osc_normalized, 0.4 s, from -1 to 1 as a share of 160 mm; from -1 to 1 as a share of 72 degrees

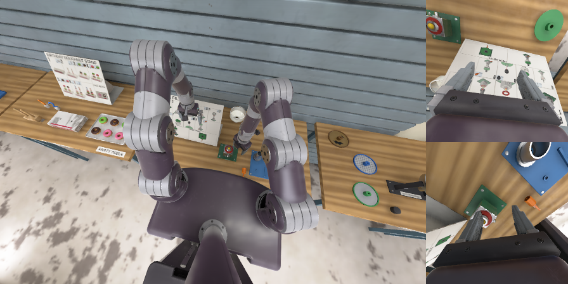R 384 -61 884, -1 0 -100, -65 -76 0, 64. L 437 243 1016, 0 0 -100, 0 100 0, 94. Base. Camera 4 16 1682, 43 10 -90, 23 -97 0

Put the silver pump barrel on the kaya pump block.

[-0.045, -0.508, -0.029, -0.002, -0.001, 0.063, -0.36, 0.001, -0.002, 0.000, 0.000, 0.000, 0.000, -1.00, 0.000, 0.000, 0.000]
